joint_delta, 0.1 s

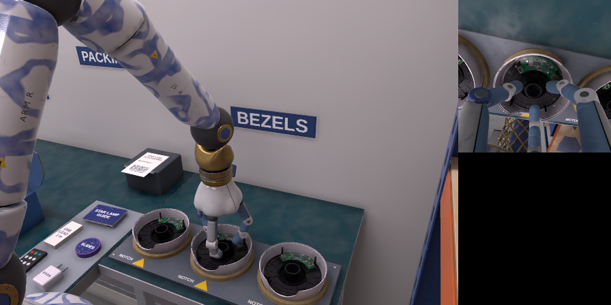R joints 31 26 -15 120 11 35 85, 340 -271 53, 0 0 -100, -76 -65 0, 42, tips 0 -29 147, 25 14 147, -25 14 147. Torso joints 501. Base. Camera -236 -281 557, 88 -3 -47, -6 -100 -6

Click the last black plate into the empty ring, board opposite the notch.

R500500500499500501500503t500498500i501501500m498501500 B500500500
